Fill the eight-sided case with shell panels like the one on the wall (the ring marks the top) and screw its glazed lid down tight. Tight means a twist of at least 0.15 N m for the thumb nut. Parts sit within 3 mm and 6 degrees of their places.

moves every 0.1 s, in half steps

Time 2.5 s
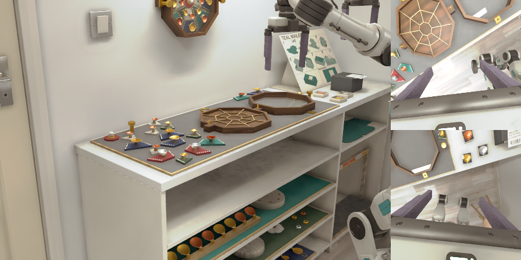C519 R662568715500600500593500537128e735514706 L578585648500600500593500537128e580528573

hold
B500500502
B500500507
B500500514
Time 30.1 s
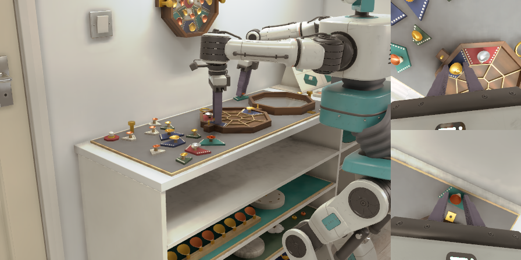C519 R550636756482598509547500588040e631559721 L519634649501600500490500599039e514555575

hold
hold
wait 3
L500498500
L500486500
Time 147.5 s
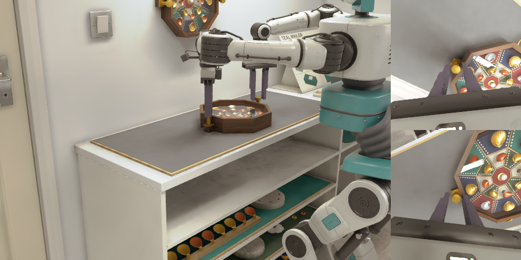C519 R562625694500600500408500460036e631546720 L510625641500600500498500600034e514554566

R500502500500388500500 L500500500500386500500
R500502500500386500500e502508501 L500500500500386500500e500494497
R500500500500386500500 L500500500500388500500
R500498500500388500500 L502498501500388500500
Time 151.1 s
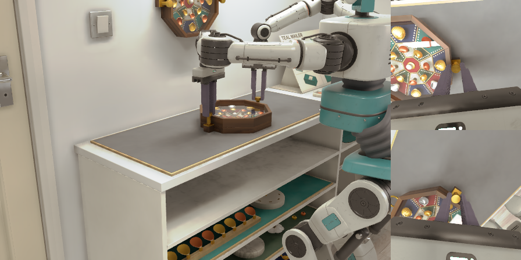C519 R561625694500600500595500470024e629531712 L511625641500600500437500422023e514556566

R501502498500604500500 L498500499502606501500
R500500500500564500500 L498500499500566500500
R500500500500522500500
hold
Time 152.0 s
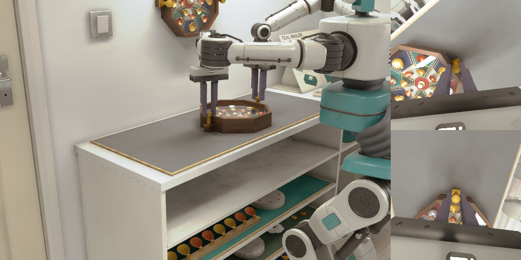C519 R561625694500600500569500428024e628528711 L511625641500600500407500463023e514557566

hold
hold
R500500500500492500500 L502500501500492500500
R500500500500452500500e502506504 L502500501500452500500
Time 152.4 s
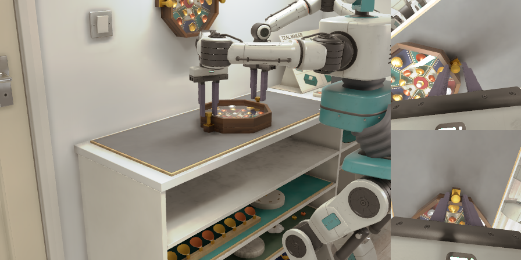C519 R562625694500600500574500433035e628528711 L511625641500600500410500456035e514557566

R500500500500408500500 L502500501500408500500e500494503
R500500500500390500500 L500500500500390500500
R500502500500386500500e505522516 L499500502500386500500
R500500500500386500500 L500502500500386500500
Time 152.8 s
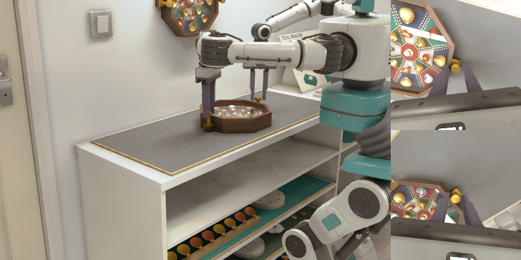C519 R562625694500600500599500510035e630533714 L511625641500600500472500404035e514556566

R500500500500386500500 L500500500500386500500
R500502500501386498500e500520510 L500500500500386500500e503496500
R500500500501386498500 L499500502500386500500
R500500500500386500500e500518507 L500500500500386500500
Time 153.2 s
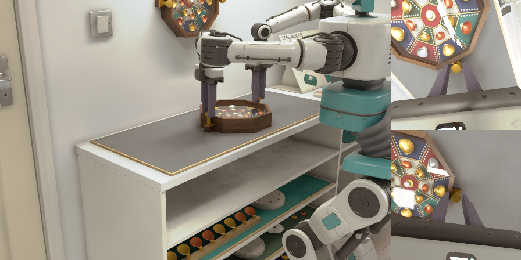C519 R561625694500600500556500583035e630537716 L511625641500600500555500417035e514556566

R500500500500386500500 L500500500500386500500
R500500500500386500500e501516506 L500498500500386500500e500494500
R500500500500386500500 L500500500500386500500
R500500500500386500500e499514504 L500500500500386500500
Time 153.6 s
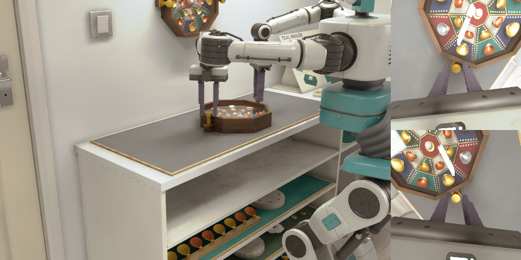C519 R562625694500600500483500599035e631541718 L511625641500600500598500478035e514555566

R500500500500386500500 L500500500498386499500
R500500500501386498500 L500500500500386500500
R500500500500386500500e499512502 L500500500500386500500e497494500
R500500500500388500500 L500500500500386500500
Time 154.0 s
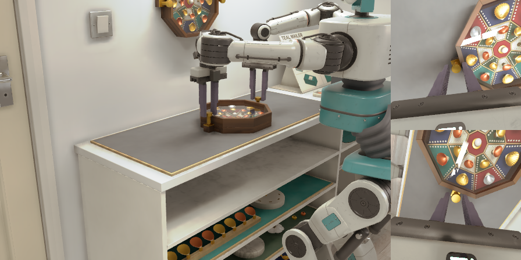C519 R561625694500600500409500541035e631544719 L510625641500600500572500569035e514555566

R500500500500388500500e500510503 L500500500500386500500
R500502500500386500500 L501502498500386500500
R500500500500386500500e500510503 L500500500500386500500
R500500500500386500500 L500500500500386500500
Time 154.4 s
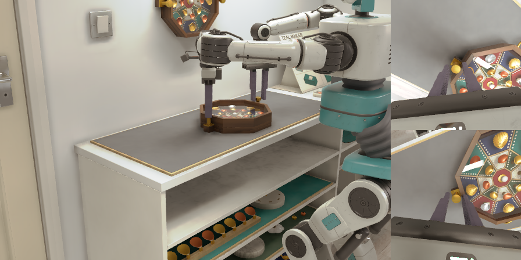C519 R562625694500600500410500457035e631547720 L511625641500600500494500600035e514555566

R498500499500386500500e500508503 L500500500500386500500e503494500
R500500500500386500500 L500500500500386500500
R500500500500394500466e503506502 L500498500500394500465
R500500500500434500500 L500500500500434500500
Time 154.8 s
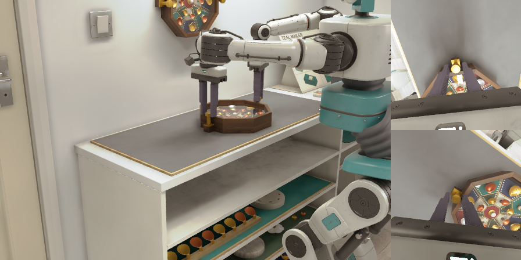C519 R562625694500600500468500405035e631549720 L511625641500600499424500565035e514554566

R500500500500476500500 L500500500
hold
R500500500 L500500500500500500500
hold
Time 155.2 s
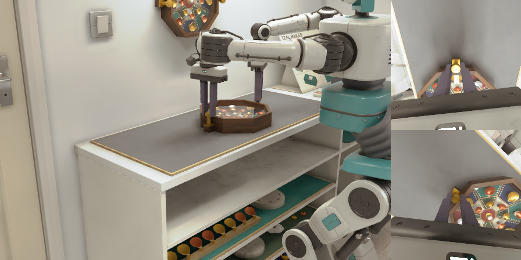C519 R561625694500600500472500404024e631549720 L511625641500600499421500562023e514554566

R500500500500510500500 L500500500502508501500
R500500500500550500500 L500500500500548500500
R500500500500592500500e501492498 L500500500500592500500e499498502
R500500500500610500500 L500500500500610500500
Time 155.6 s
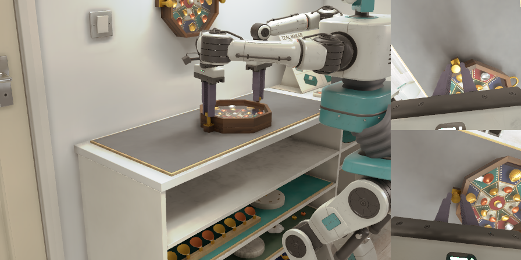C519 R561625694500600500431500427024e631548720 L511625641500600500458500591023e514554566

R500500500500612500500e501488498 L500500500500614500500
R502500501500614500500 L500500500500614500500
R502500501500614500500e501488498 L500500500500614500500
R502500501500614500500 L500500500500614500500
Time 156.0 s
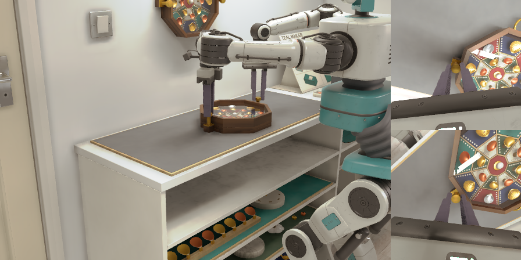C519 R561625694500600500400500505024e631546720 L511625641500600500542500591023e514555566

R502500501502614501500e500486497 L500500500500614500500e502498501
R502500501502614501500 L500500500500614500500
R502500501500614500500e499482494 L498500499500614500500
R502500501500614500500 L498500499500614500500
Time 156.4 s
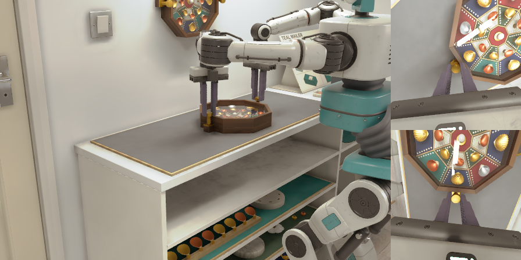C519 R561625694500600500440500580024e631543719 L511625641500600500597500526023e514555566

R502500501500614500500 L498500499500614500500e500500500
R502500501501616498500 L498500499500614500500
R502500501501616498500e498486493 L498500499500614500500
R503500500500614500500e499478492 L498500499500614500500
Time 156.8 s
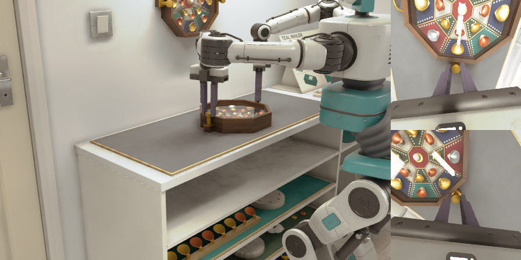C519 R561625694500600500523500597024e630540718 L511625641500600500582500442023e514556566

R503500500500614500500 L498500499500614500500
R503500500498614499500 L498500499500614500500e500500500
R503500500498614499500 L498500499499614502500
R503500500500614500500e496482489 L498500499499614502500
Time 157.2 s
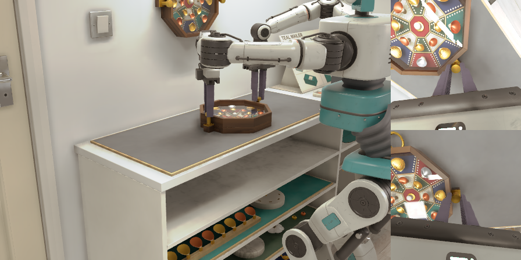C519 R561625694500600500589500545024e630536716 L511625641500600500508500400023e514556566

R503500500500614500500e496476485 L497500500500614500500e497498500
R501500498500614500500 L497500500500614500500
R501500498500614500500e495478486 L497500500500614500500
R501500498500614500500 L497500500502614501500
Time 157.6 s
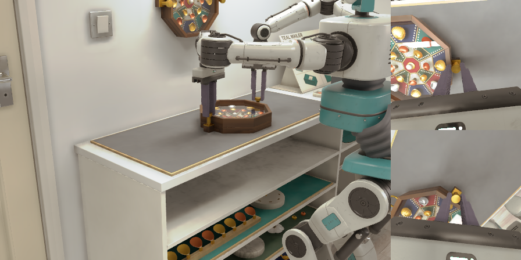C519 R561625694500600500592500460024e629532713 L511625641501600500429500429023e514556566

R500500500500606500500e496478485 L497500500502606501500
R500500500500566500500 L497500500502566501500
hold
L499500502500504500500
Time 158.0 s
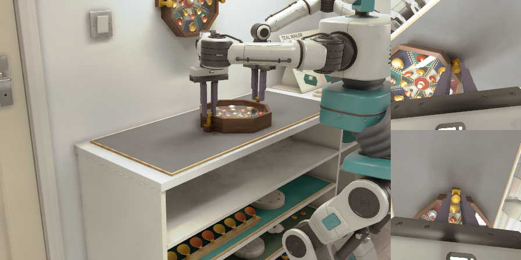C519 R561625694500600500569500428024e628529711 L511625641500600500407500463023e514557566

R500500500500500500500 L499500502500500500500
R500500500500500500512 L499500502500498500511
hold
hold
hold
